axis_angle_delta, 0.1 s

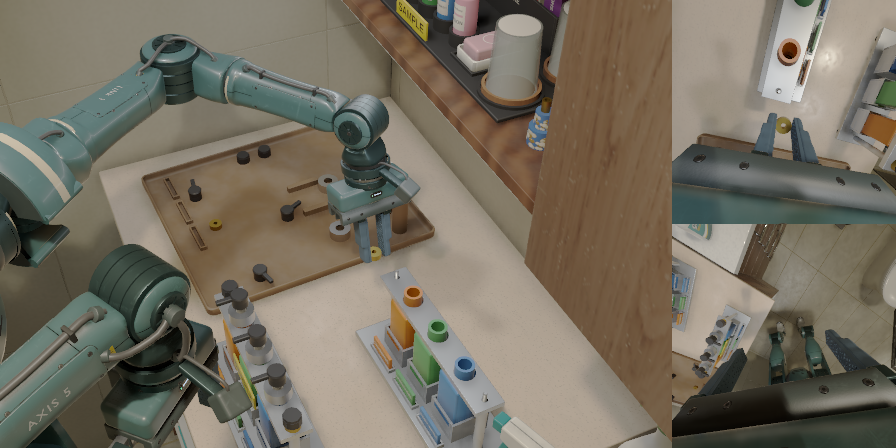R 416 -9 353, 0 0 -100, 0 -100 0, 110. L 418 501 149, 16 -13 -98, -64 -77 0, 21. Base. Camera 750 -380 1063, -30 67 -67, 92 39 -2

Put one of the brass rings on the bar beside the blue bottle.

right position: 0.0 0.0 0.0
left position: 4.5 -3.3 1.9; rotation: 0.00 0.01 -1.00 2.6; gripper: 1.6
base: 0.0 0.0 0.0
